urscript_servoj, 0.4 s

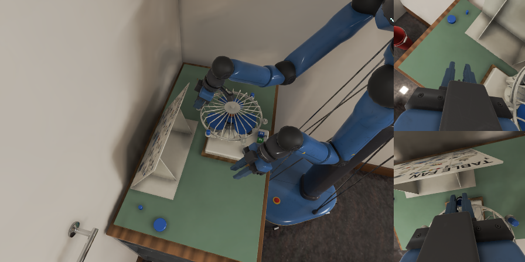R joints -38 44 76 -14 -102 33, 614 138 1056, 38 0 -93, 0 -100 0, 15. L joints 27 -11 144 0 -93 0, 409 385 1025, 57 29 -77, 45 -89 0, 23. Torso joints 705. Base. Camera 453 770 1806, 14 -55 -82, -97 -26 0
servoj([-0.6647, 0.7718, 1.3255, -0.2375, -1.7809, 0.5773]) # right
rq_move(215) # right
servoj([0.4759, -0.1846, 2.5088, 0.0006, -1.6258, -0.0050]) # left
rq_move(193) # left
set_torso([0.705])
set_base([0.000, 0.000, 0.0000])

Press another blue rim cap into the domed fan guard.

servoj([-0.6636, 0.7658, 1.3034, -0.2352, -1.7561, 0.5829]) # right
rq_move(255) # right
servoj([0.4746, -0.1796, 2.5027, -0.0004, -1.6266, -0.0042]) # left
